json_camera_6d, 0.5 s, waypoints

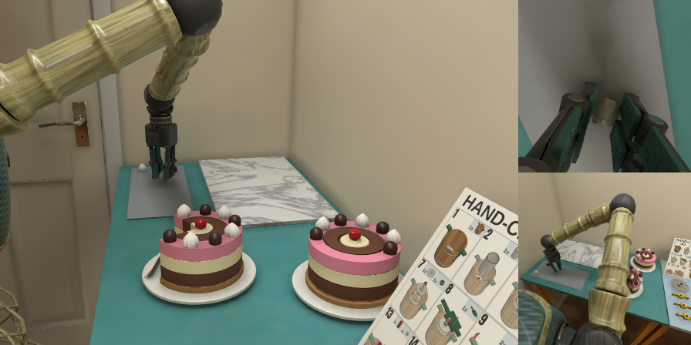R -288 -2 1403, -2 95 32, 95 12 -29, 25. Camera 481, 2 -95 -32
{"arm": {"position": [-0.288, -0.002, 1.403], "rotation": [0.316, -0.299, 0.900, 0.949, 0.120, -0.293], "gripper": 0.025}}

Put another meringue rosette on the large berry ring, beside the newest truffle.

{"arm": {"position": [-0.177, 0.014, 1.239], "rotation": [0.217, -0.300, 0.929, 0.976, 0.089, -0.199], "gripper": 0.022}}
